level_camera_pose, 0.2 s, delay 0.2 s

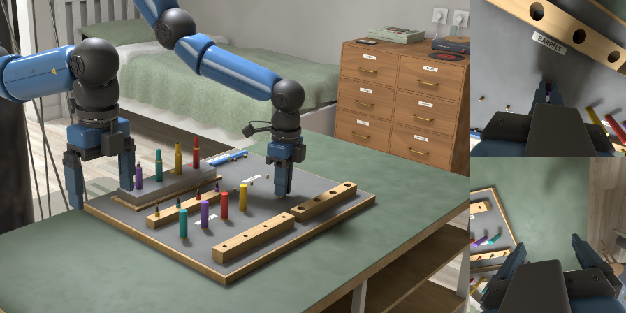R -213 459 1010, 0 100 0, -68 0 -73, 94. L 127 613 1387, 0 100 0, -47 0 -88, 11. Base. Camera 1474, 1 36 93, 100 -3 0
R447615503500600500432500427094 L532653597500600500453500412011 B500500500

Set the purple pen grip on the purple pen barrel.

L522643596500600500473500404008
